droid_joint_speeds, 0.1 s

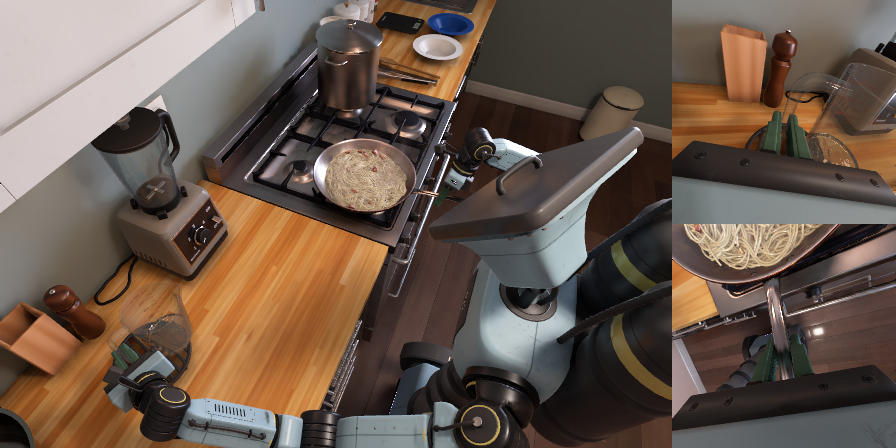R joints -51 61 71 141 -84 95 32, 234 -399 994, 25 22 -94, -6 -97 -24, 19. L joints 53 15 12 64 41 -59 143, 734 357 1043, 90 -29 -32, -30 -95 3, 9. Torso joints 264. Camera 215 461 1879, 23 -57 -79, -92 -40 2

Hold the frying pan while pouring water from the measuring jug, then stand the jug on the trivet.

[0.00, 0.00, 0.00, 0.00, 0.00, 0.00, 0.00, 1.00, 0.04, 0.06, 0.13, -0.36, 0.01, 0.30, -0.12, 1.00, 0.000]
